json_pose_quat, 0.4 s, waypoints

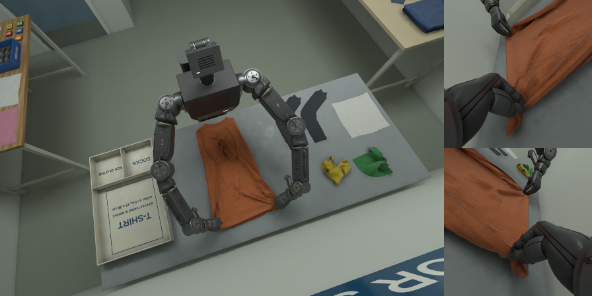R 633 -178 38, 0 0 -100, 21 98 0, 0, tips 13 32 105, 18 42 106, 4 44 105, -11 38 102, -24 40 92. L 631 180 14, 0 0 -100, -31 95 0, 0, tips 13 -31 105, 18 -42 105, 4 -42 105, -10 -39 103, -23 -40 92. Base. Camera 672 -73 1187, -35 4 -93, 30 95 -7
{"right": {"position": [0.633, -0.178, 0.038], "rotation": [0.000, 0.106, 0.994, 0.001], "gripper": 0.000, "thumb": [0.013, 0.032, 0.105], "index": [0.018, 0.042, 0.106], "middle": [0.004, 0.044, 0.105], "ring": [-0.011, 0.038, 0.102], "little": [-0.024, 0.040, 0.092]}, "left": {"position": [0.631, 0.180, 0.014], "rotation": [0.000, -0.157, 0.988, 0.001], "gripper": 0.000, "thumb": [0.013, -0.031, 0.105], "index": [0.018, -0.042, 0.105], "middle": [0.004, -0.042, 0.105], "ring": [-0.010, -0.039, 0.103], "little": [-0.023, -0.040, 0.092]}, "base": [0.000, 0.000, 0.000]}

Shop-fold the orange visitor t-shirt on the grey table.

{"right": {"position": [0.634, -0.145, 0.059], "rotation": [-0.005, 0.106, 0.994, -0.032], "thumb": [0.020, 0.077, 0.074], "index": [0.014, 0.017, 0.091], "middle": [0.004, 0.031, 0.098], "little": [-0.023, 0.041, 0.092]}, "left": {"position": [0.631, 0.180, 0.011], "rotation": [0.000, -0.158, 0.987, 0.001], "thumb": [0.020, -0.074, 0.075], "index": [0.014, -0.016, 0.090], "middle": [0.004, -0.029, 0.098], "ring": [-0.010, -0.039, 0.102]}}
